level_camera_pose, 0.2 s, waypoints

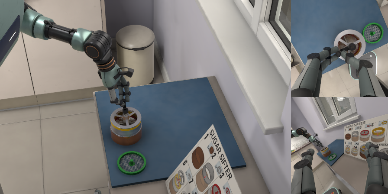R -67 1021 689, 51 7 85, 79 34 -51, 126, tips 0 -75 146, 12 74 147, -12 74 147. L -82 1125 1214, 30 95 -6, -32 4 -95, 5, tips 0 12 145, 12 -11 146, -12 -10 147. Camera 1266, 0 67 74, 100 0 0
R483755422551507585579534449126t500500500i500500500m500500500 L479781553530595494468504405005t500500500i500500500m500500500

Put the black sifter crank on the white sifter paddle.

L479783554531595494468504406000t500498499i500502499m500503499
